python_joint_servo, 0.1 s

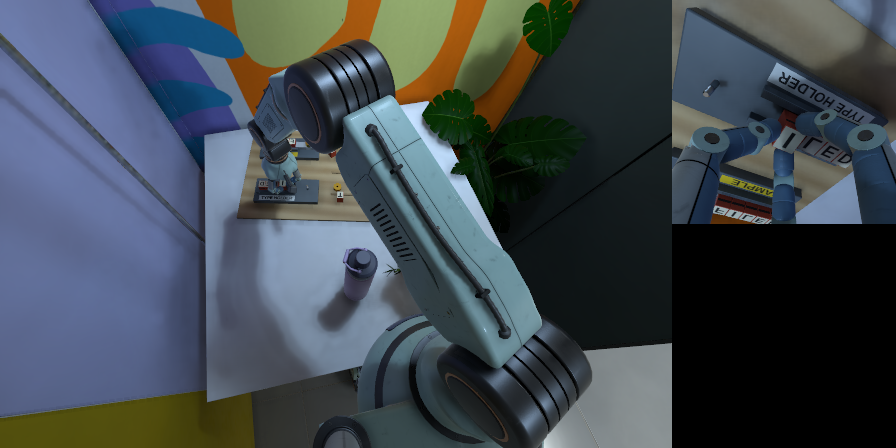R joints -24 57 79 -8 32 -46, 564 243 810, 13 1 -99, 25 97 5, 18, tips 0 -11 145, 17 10 146, -17 10 146. Torso joints 313. Base. Head -12 63. Camera 31 197 1545, 44 -9 -89, -21 -98 0
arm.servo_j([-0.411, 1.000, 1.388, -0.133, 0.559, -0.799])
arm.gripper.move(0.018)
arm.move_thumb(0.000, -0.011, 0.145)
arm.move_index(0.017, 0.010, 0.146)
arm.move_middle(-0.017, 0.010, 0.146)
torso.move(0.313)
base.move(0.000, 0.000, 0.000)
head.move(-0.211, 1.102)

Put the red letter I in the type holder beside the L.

arm.servo_j([-0.408, 1.017, 1.358, -0.111, 0.598, -0.822])
arm.gripper.move(0.003)
arm.move_thumb(0.000, -0.004, 0.142)
arm.move_index(0.003, 0.004, 0.139)
arm.move_middle(-0.004, 0.004, 0.139)
